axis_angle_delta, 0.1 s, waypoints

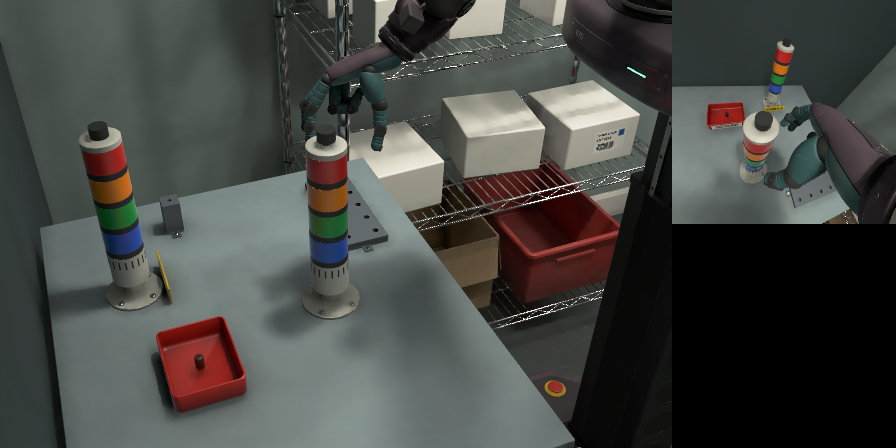R 461 -105 269, 22 29 -93, 81 -58 2, 76, tips 15 1 124, 24 92 126, 7 93 125, -10 40 66, -21 39 60. Base. Camera 803 772 833, -28 -75 -60, -93 36 -2

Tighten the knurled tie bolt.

position: 0.0 0.0 2.7; rotation: -0.28 0.23 0.93 8.5; gripper: 7.8; thumb: 0.0 0.0 0.0; index: 0.0 0.1 0.0; middle: 0.0 0.0 0.0; ring: 0.0 -0.1 -0.1; little: 0.0 0.0 -0.1
base: 0.0 0.0 0.0
